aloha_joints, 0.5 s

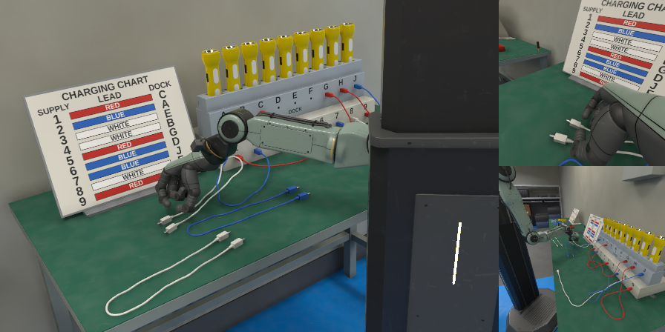R joints -77 5 92 9 -54 25, 137 570 28, -36 22 -91, 52 85 -1, 12, tips 22 34 129, 23 79 131, 8 52 89, -13 48 79. Torso joints 714. Base. Camera -872 153 599, 89 20 -40, 19 -98 -7
[-1.352, 0.088, 1.599, 0.153, -0.945, 0.440, 0.10, 0.022, 0.034, 0.129, 0.023, 0.079, 0.131, 0.008, 0.052, 0.089, -0.013, 0.048, 0.079, 0.714, 0.000, 0.000, 0.000]

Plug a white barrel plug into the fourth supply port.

[-1.330, 0.135, 1.516, 0.243, -0.927, 0.307, 0.10, 0.022, 0.034, 0.129, 0.023, 0.079, 0.130, 0.008, 0.052, 0.089, -0.013, 0.048, 0.079, 0.714, 0.000, 0.000, 0.000]
